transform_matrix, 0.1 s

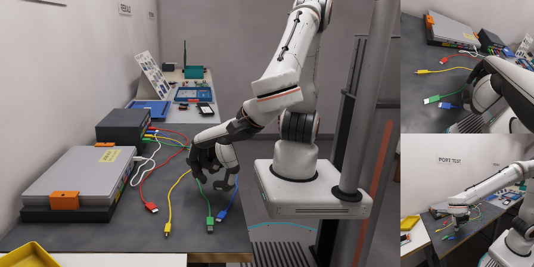R 375 313 45, 4 3 -100, 73 -69 1, 10, tips 24 45 155, 25 89 157, 9 62 105, -14 58 94, -31 56 84. Base. Camera 403 935 417, 0 -94 -35, -100 0 0
matrix: 0.685 0.727 0.045 0.375 0.727 -0.686 0.026 0.313 0.050 0.015 -0.999 0.045; gripper: 0.010; thumb: 0.024 0.045 0.155; index: 0.025 0.089 0.157; middle: 0.009 0.062 0.105; ring: -0.014 0.058 0.094; little: -0.031 0.056 0.084
base: 0.000 0.000 0.000

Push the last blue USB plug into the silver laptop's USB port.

matrix: 0.563 0.826 0.030 0.345 0.824 -0.564 0.049 0.345 0.057 -0.002 -0.998 0.031; gripper: 0.009; middle: 0.008 0.062 0.106; ring: -0.014 0.057 0.094; little: -0.030 0.055 0.085
